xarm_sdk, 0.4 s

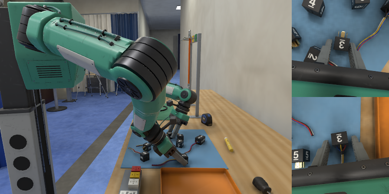R 521 -232 17, 70 -1 -71, 0 -100 2, 46. L 546 1 20, -43 -8 -90, -18 98 0, 35. Base. Camera 293 -905 415, 14 97 -21, 99 -15 -2
right.set_servo_cartesian([521.3, -231.9, 17.2, 178.7, -44.5, 0.8])
right.set_gripper_position(357)
left.set_servo_cartesian([546.0, 0.6, 20.3, 180.0, -25.9, -169.5])
left.set_gripper_position(272)
base.move(0.0, 0.0, 0.0)

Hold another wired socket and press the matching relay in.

right.set_servo_cartesian([521.1, -232.1, 17.2, 178.6, -44.4, 0.8])
right.set_gripper_position(48)
left.set_servo_cartesian([545.7, 1.7, 20.2, 180.0, -25.8, -169.4])
left.set_gripper_position(2)
base.move(0.2, -0.1, 0.0)
